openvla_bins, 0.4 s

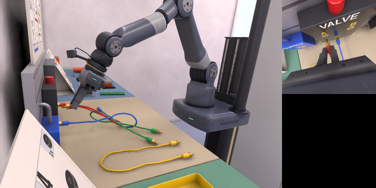R -215 32 591, -51 86 3, -42 -28 86, 14. Base. Camera 1209, 7 -96 -27

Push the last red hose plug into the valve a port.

128 128 128 127 128 128 1 128 128 128
